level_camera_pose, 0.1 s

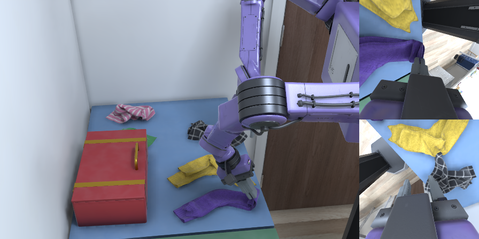R 200 771 1040, 0 100 1, -92 0 39, 48. L 197 834 817, 52 84 -13, 82 -54 -20, 3. Base. Camera 890, -1 57 82, 100 2 0
R550693510500600501408500539048 L549708454552584487582446480003 B500500500

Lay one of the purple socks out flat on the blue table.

L548709455558580486578440481000
